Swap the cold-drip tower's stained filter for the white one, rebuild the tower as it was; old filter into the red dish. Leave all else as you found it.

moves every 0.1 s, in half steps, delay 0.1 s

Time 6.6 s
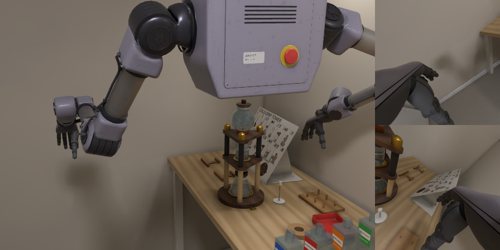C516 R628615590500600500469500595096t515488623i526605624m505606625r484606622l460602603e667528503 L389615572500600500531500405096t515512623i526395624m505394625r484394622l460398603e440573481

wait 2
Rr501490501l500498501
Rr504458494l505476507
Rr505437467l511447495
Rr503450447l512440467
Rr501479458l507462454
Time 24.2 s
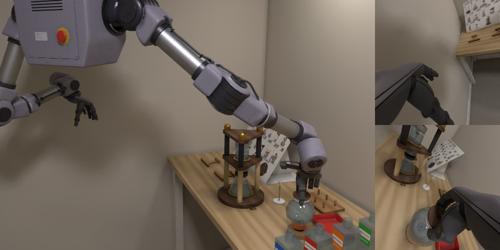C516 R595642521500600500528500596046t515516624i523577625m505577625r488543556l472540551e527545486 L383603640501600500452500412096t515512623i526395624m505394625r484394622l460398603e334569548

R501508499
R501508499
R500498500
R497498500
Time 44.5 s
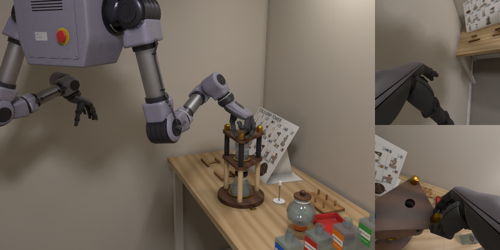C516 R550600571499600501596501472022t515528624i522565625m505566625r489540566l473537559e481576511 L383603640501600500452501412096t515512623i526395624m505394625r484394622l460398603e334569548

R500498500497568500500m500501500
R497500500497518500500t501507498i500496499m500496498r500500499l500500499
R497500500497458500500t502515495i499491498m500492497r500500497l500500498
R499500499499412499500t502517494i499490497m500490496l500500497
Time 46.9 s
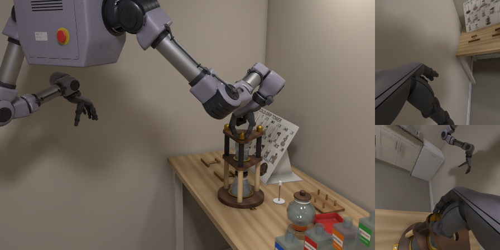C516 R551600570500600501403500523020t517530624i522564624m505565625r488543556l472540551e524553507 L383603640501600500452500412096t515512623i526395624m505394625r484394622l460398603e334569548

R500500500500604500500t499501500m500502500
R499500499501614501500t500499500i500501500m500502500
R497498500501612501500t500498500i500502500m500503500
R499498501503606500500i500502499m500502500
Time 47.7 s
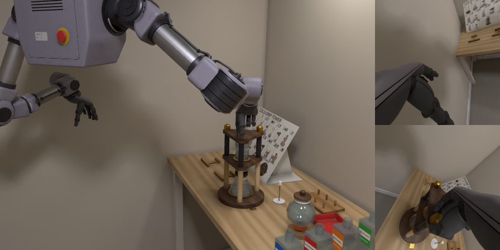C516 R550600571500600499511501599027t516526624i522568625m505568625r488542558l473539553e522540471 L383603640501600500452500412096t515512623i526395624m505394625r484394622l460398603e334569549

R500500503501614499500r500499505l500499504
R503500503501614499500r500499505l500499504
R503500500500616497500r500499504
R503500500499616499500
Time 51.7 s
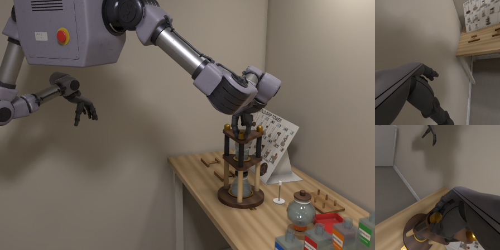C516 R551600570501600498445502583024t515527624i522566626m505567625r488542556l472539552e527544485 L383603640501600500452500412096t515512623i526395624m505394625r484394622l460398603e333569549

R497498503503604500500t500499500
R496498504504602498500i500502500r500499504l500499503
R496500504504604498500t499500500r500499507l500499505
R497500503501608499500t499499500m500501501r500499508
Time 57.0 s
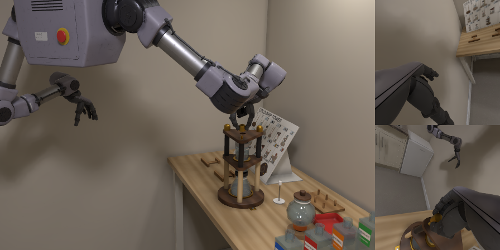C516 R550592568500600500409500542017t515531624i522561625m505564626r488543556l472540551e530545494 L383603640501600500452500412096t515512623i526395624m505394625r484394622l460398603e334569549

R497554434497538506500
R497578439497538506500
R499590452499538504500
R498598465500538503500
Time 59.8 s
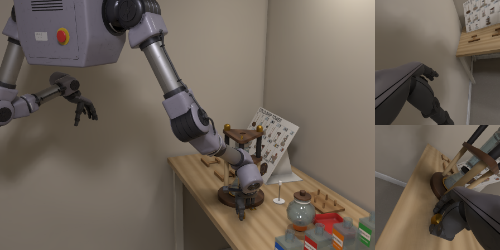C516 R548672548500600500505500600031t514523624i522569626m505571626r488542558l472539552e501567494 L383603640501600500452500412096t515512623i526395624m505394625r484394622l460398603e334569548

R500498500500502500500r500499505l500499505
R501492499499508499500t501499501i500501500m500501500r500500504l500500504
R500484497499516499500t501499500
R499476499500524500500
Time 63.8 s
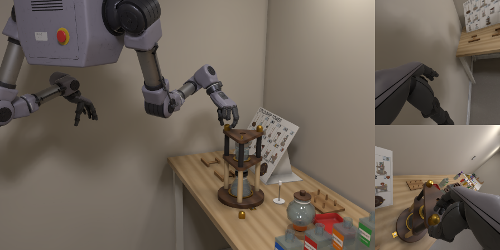C516 R541599602500600500572500430036t515521624i523572626m505573626r489540566l473538559e475566555 L383603640501600500452500412096t515512623i526395624m505394625r484394622l460398603e334569548

R500510500500512500500t500509500i499494500
R500506500t500509501i499494500m500494500
R500504500500502500500t500503501i500495500m500495500
Rt500501499i500498499m500498499
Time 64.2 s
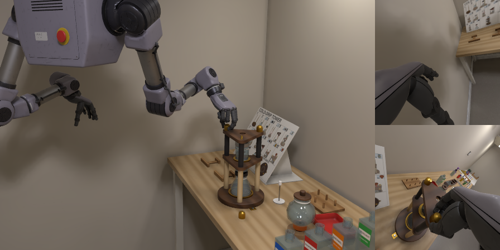C516 R541601602500600500567500425021t515529625i522565626m505565626r489540566l473538559e476565556 L383603640501600500452500412096t515512623i526395624m505394625r484394622l460398603e334569548

Rt501513496i499493498m500493497r500500499l500500499
Rt502524491i499489496m500489495r500500497l500500497
Rt503529488i499486495m500486494
R499500501500484500500i499486495r500500497
R499500501500442500500t504529489i499485495m500485494r500500497l500500498
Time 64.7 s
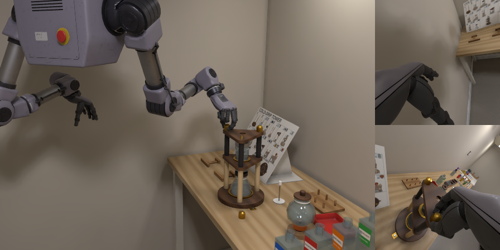C516 R541601602500600500567500426017t515531624i522563625m505564625r489540563l473538557e476565556 L383603640501600500452500412096t515512623i526395624m505394625r484394622l460398603e334569548

R500500500501406501500l500500498
R499500499501390501500r500500497l500500498
R500500500500388500500t503527489l500501498
R500500500501388499500t502526489i499486495m500487494r500501497l500501498
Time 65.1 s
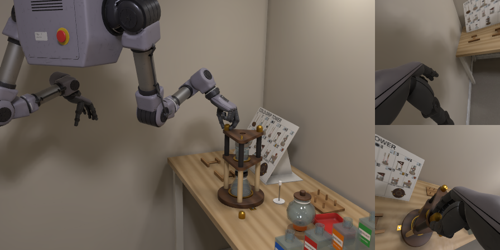C516 R540601602499600500598501482017t516531624i522563625m505563625r489540559l473538554e469571545 L383603640501600500452500412096t515512623i526395624m505394625r484394622l460398603e334569548

R501500499501386499500t502525490i499487496m500488495l500501498
R501500499500388500500t502524491i499488496r500501498l500501498
R501500499500386500500r500501499
R503500500501388501500t502524491m500489495r500501499l500501499
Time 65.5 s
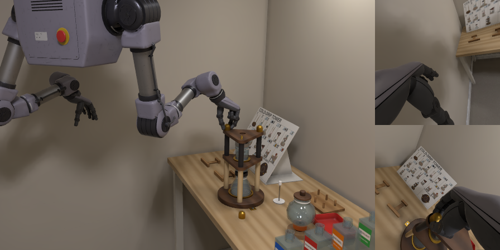C516 R540601602500600499581500559017t515530624i522563625m505563625r488542557l472539552e472576528 L383603640501600500452500412096t515512623i526395624m505394625r484394622l460398603e334569549

R503500500501388501500r500501499
R503500500501386501500
R503500500499386501500
R504500501499384501500
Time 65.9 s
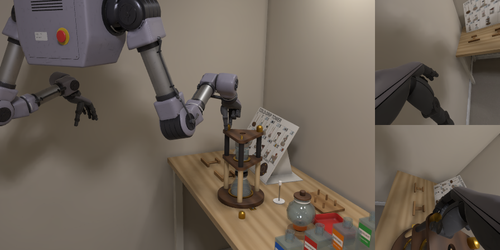C516 R540601602501600500515500599017t516530624i522562625m505562625r488543556l472540551e491573514 L383603640501600500452500412096t515512623i526395624m505394625r484394622l460398603e334569549

R504500501500384503500t502527490i499488496
R504500501500386503500
R504500501500386503500
R504500501499388501500
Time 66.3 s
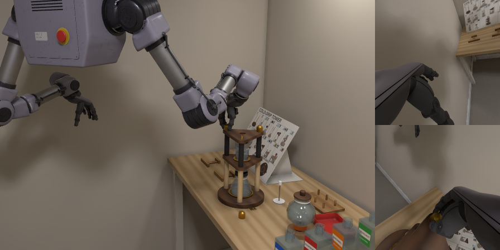C516 R540601602501600500438501578017t517530624i522563625m505562624r488543556l472540551e509565519 L383603640501600500452500412096t515512623i526395624m505394625r484394622l460398603e334569548

R503500503499404501500
R502498504499444501500
Rt500526490i499486496m500489496
hold
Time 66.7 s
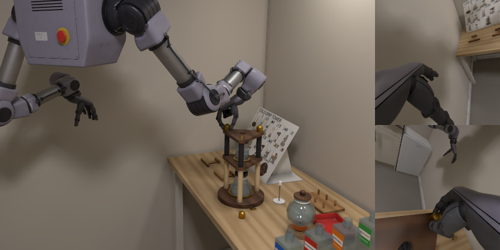C516 R541601602500600501406500535017t517531624i522563625m505562624r488543556l472540551e512559536 L383603640501600500452500412096t515512623i526395624m505394625r484394622l460398603e334569548

Rt499525490m500490496
Rt499516495i499492497m500494497
R501500501t500503499i500499499m500499499
R500500500497520500500t501500500i500501500m500501500
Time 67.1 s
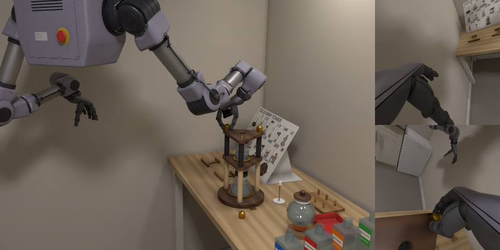C516 R541601602500600501406500534017t517530624i522564625m505563625r488543556l472540551e512559537 L383603640501600500452500412096t515512623i526395624m505394625r484394622l460398603e334569548

R500500500497560500500t500499500
R499500499499594501500i500501500m500501500
R497500497500610500500t500500499m500501500
R497500500500614500500t501497500i500504500m500504500
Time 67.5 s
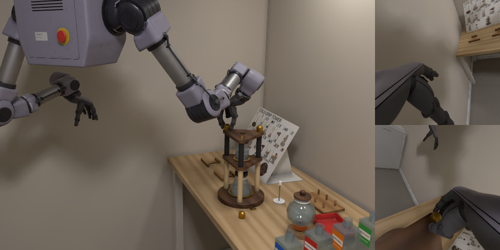C516 R540601602500600500431500572022t517528624i522565625m505564625r488543556l472540551e512562526 L383603640501600500452500412096t515512623i526395624m505394625r484394622l460398603e334569549

R499500501500616500500t500495500m500505500r500498504l500499503
R499502501501614501500t499496500r500497506l500499504
R499502501501614499500t498498500r500497507l500499504
R499502501501614499500t499500500r500499506l500499504
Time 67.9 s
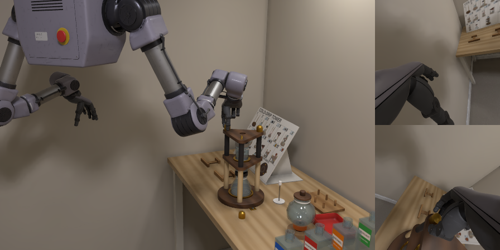C516 R540601602499600500504500600030t516523624i522569626m505569625r489540560l473539554e500570513 L383603640501600500452500412096t515512623i526395624m505394625r484394622l460398603e334569548

R499500501500616500500t499501500l500499504
R500502500499616499500r500501503l500499503
R501502501496614499500
R500502503497614500500
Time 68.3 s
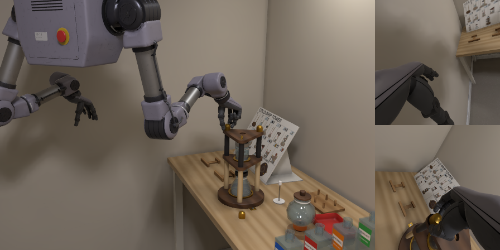C516 R540601602499600501575500566030t515524624i522569626m505569625r489540566l473538559e478576521 L383603640501600500452500412096t515512623i526395624m505394625r484394622l460398603e334569548

R500500503499614499500l500500501
R501500501497616497500t500502500i500496499m500498500
R501500501496618499500t500504500i499494499m500496500
R501498501497616500500t500504500i500495500m500496500
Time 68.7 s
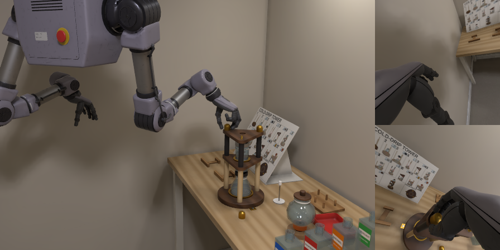C516 R540601603500600501600501492027t515525624i522567625m505568625r489540566l473538560e468573538 L383603640501600500452500412096t515512623i526395624m505394625r484394622l460398603e334569548

R501498501499614499500t500504500i500497500m500496500
R500498500499600499500t500504500i500497500m500501500
R500498500497560500500t500504500i500501500
R499500499496506502500t500505498i500497499m500496498r500500499l500500499
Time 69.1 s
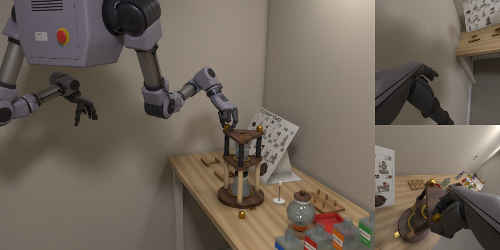C516 R541601603501600501570501428021t515530624i522564625m505567626r489540566l473538560e475566554 L383603640501600500452501412096t515512623i526395624m505394625r484394622l460398603e334569548

R499500499499446501500t501512496i499493498m500491497r500500497l500500497
R496500499500406500500t502517494i499490497m500489496
R496500496500388500500t502518494i499490497m500489496r500500497l500500497
R497500497499386499500t501519493r500500497l500500498
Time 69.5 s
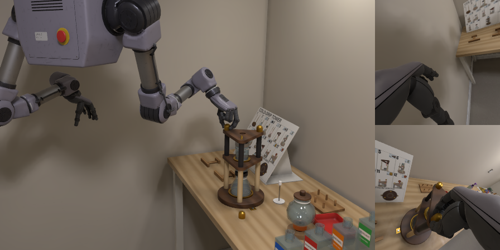C516 R541601603499600501593501462016t517532623i522562625m505565625r489540563l473538557e472569550 L383603640501600500452500412096t515512623i526395624m505394625r484394622l460398603e334569549

R498500496499386499500l500500498
R498500496500386500500t499519493r500500497l500500498
R501500496501384499500l500501498
R501500496501386499500r500501497l500501498
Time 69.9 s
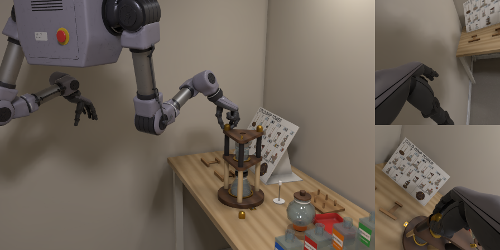C516 R540601603499600500591501541016t517532623i522561624m505565625r489540560l473538554e469575533 L383603640501600500452500412096t515512623i526395624m505394625r484394622l460398603e334569549

R501498496500386500500
R504500496500384500500m500491497r500501498l500501498
R506500497500384500500
R506500497501384501500i500493497r500501498
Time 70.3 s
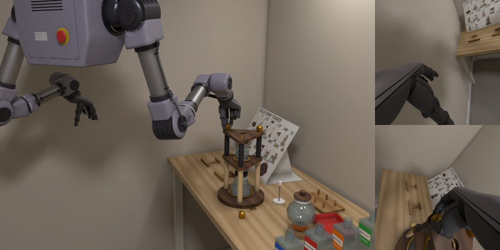C516 R539601602500600499534501594016t517531624i522561624m505564624r488542557l472539552e485575517 L383603640501600500452500412096t515512623i526395624m505394625r484394622l460398603e333569549

R507500498501386501500
R508500500501388501500
R508500500501386501500
R509498503501386501500t498519493m500492497r500501500l500501499
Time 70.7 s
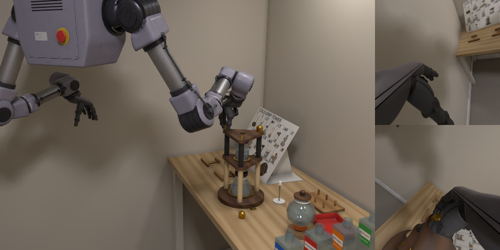C516 R540601601500600499456501590016t517531623i522561624m505564624r488542555l472540551e506567515 L383603640501600500452500412096t515512623i526395624m505394625r484394622l460398603e334569548

R509498503501384501500
R506498506501404501500t498511497i500495499m500495498
R504498507500444500500t500501500i500499500m500498500r500499500l500499501
R503498506500498500500t500499500i500499500m500499500
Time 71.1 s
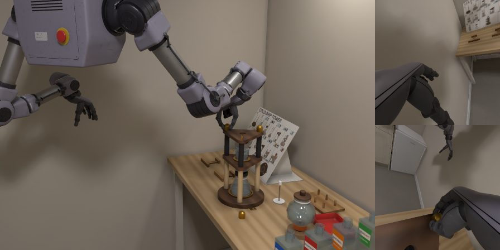C516 R540601601500600500408500538017t517532623i522562624m505565625r488543555l472540551e512560533 L383603640501600500452500412096t515512623i526395624m505394625r484394622l460398603e334569548

R502498504500556500500t499499500i500500499m500500499
R500500503500594500500i500500499m500501499
R500500503500612500500t499500500m500502500
R499500501500616500500t500498500i500501500m500503501
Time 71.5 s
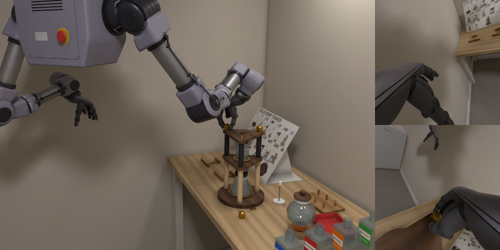C516 R540601602500600500431500573021t517528624i522565624m505565624r488542555l472539552e512562526 L383603640501600500452500412096t515512623i526395624m505394625r484394622l460398603e334569549

R499500501501614499500i500501500m500502500
R497500503501614499500t501499499m500501500
R497498503501616499500
R499498501501616499500
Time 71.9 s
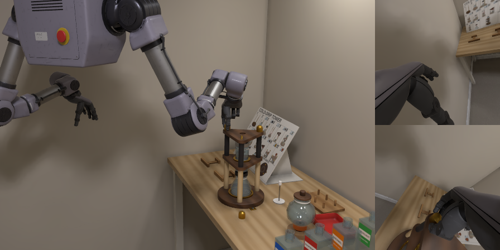C516 R540601602500600499505501600025t517527624i522566624m505568625r488542555l472539552e501570513 L383603640501600500452500412096t515512623i526395624m505394625r484394622l460398603e334569549

R500500503501614499500i500499500
R500500503500616497500
R500500503499614499500t499499501i500501500m500501500r500499503l500499502
R500500503499614499500
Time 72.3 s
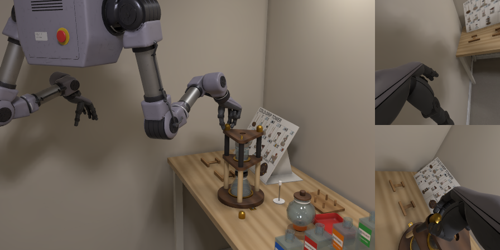C516 R540601602499600500576500565025t518526623i522565624m505568625r488542556l472539552e478576522 L383603640501600500452500412096t515512623i526395624m505394625r484394622l460398603e334569548

R501500501499612499500t498499501i500502501r500499505l500499504
R500500503497616497500t498500500i500500501m500498500r500499508l500499506
R501498501497616497500t499504501i500498501m500496501r500499507
R503498503499616499500t499504500i500496500
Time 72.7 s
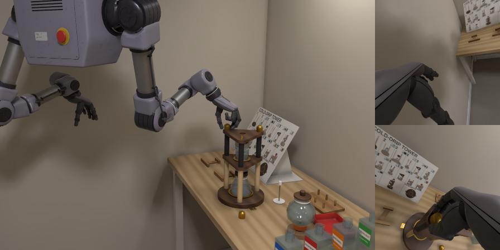C516 R540601603499600501600501491026t515526624i522567625m505568625r489540563l473538557e468573539 L383603640501600500452500412096t515512623i526395624m505394625r484394622l460398603e334569548

R501498501499614499500t500505500i500495500m500495500l500500501
R501498501497598500500t500503499i500499500m500498499
R500498500497556500500t501511497i500495498m500494497r500500498l500500499
R499498499t502518494i499491497m500489495r500500497l500500497
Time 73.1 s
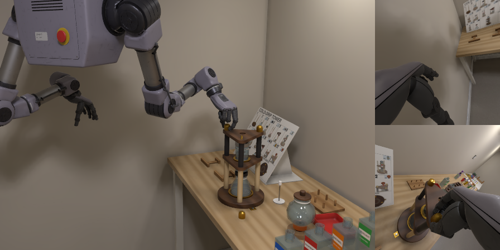C516 R541601603500600501569500427020t515529624i522564626m505566626r489540566l473538559e475566555 L383603640501600500452501412096t515512623i526395624m505394625r484394622l460398603e334569548

Rt502519493i499491497m500489495
Rr500500497l500500498
R499498499500484500500t501519494i499491497m500489496r500500497l500500498
R499500499500444500500l500500498
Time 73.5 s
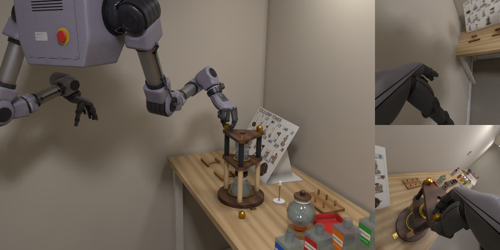C516 R541601603500600500567500426017t516532623i522563625m505565625r489540562l473538556e477565556 L383603640501600500452500412096t515512623i526395624m505394625r484394622l460398603e334569548

R497500500500406500500r500500497l500500498
R497500497500388500500
R497500497500386500500r500501497l500501498
R498500496499384499500
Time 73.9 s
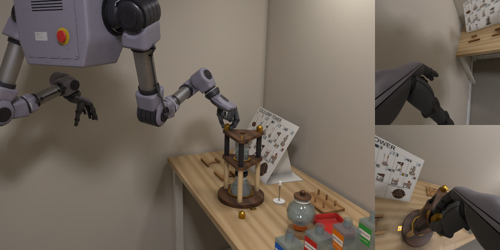C516 R540601603499600500598501481017t516532624i522562625m505565625r489540558l473538554e470571546 L383603640501600500452500412096t515512623i526395624m505394625r484394622l460398603e334569548

R500500497499386499500
R501500496501384499500t500519493r500501499l500501499
R501498496501384499500
R503498497501382499500
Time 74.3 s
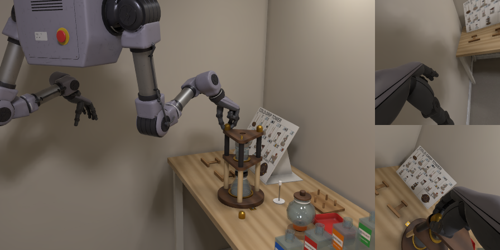C516 R540601603500600500581501558017t516531624i522561624m505564625r488542557l473539552e471575529 L383603640501600500452500412096t515512623i526395624m505394625r484394622l460398603e334569549

R504500498500386500500t500520493r500501499l500501499
R506498497501384501500
R506498497501384501500
R507500498501384501500
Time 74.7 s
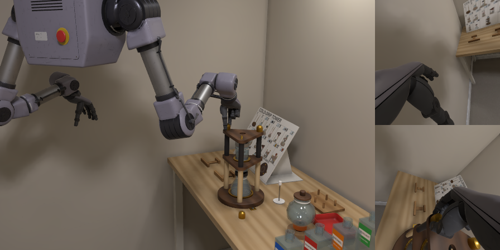C516 R539601602500600499515501599017t516531624i522561624m505564625r488543556l472540551e491573514 L383603640501600500452500412096t515512623i526395624m505394625r484394622l460398603e333569549

R507500498501384501500
R508498500501384501500
R509498503501386501500
R509500503501386501500
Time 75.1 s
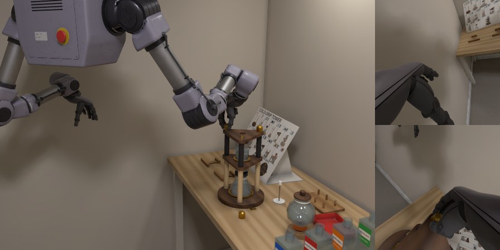C516 R540601601500600499439501579017t516531624i522561624m505564625r488543555l472540551e509565518 L383603640501600500452500412096t515512623i526395624m505394625r484394622l460398603e334569548

R506498506501400501500t499512496i500495499m500494498
R503498506501442501500t500502500i500499500m500499500
R503498506500498500500t500499500i500499500m500500499
R502498504500556497500t499499500i500500499m500501500
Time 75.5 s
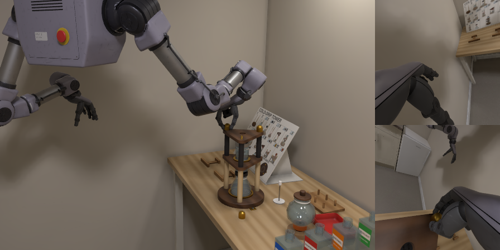C516 R540601601500600500407500536019t517530624i522563625m505565625r488543555l472540551e513559536 L383603640501600500452500412096t515512623i526395624m505394625r484394622l460398603e334569548

R500500503500594497500
R499500501500610500500t499500499i500499499m500501500
R499500501501614501500t500497500i500502500m500503500
R499500501503614500500
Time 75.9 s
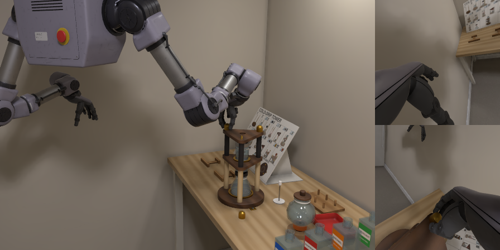C516 R540600602500600499448501585023t516527624i522565625m505566625r488543555l472540551e510564521 L383603640501600500452500412096t515512623i526395624m505394625r484394622l460398603e334569549

R499500501504612498500i500502500
R497500503501612499500t500499500r500499504l500499503
R499500501501612499500t499499500i500502500r500499505l501498505
R500500503500616497500t499499500m500501500r500499506l501498506
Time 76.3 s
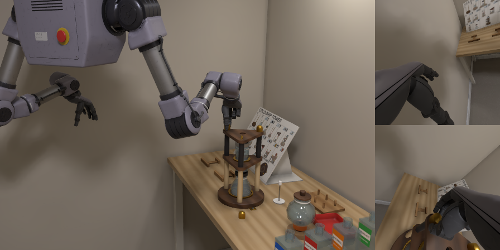C516 R540600602499600500524500597027t516526624i522567625m505569625r488542558l472539553e496572513 L383603640501600500452500412096t515512623i526395624m505394625r484394622l460398603e334569548

R499500501499614499500r500499505l500499505
R500500503499614499500r500499505
R500500503499614499500r500499504l500500502
R500500503497614497500i500501500
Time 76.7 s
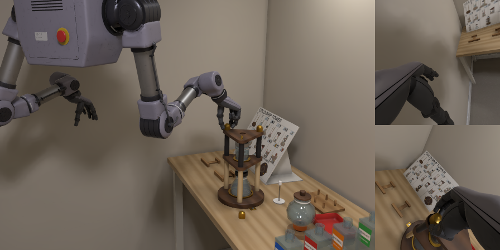C516 R540600602499600501587500550029t515525624i522568625m505569625r489541564l473538558e474576526 L383603640501600500452500412096t515512623i526395624m505394625r484394622l460398603e334569548

R500500503496614499500t500502500i500499500m500497500
R501500501497612500500t500504500i500497500m500495500
R501500501497616500500t500504500
R501500501497612500500t500504500i500497500m500495500
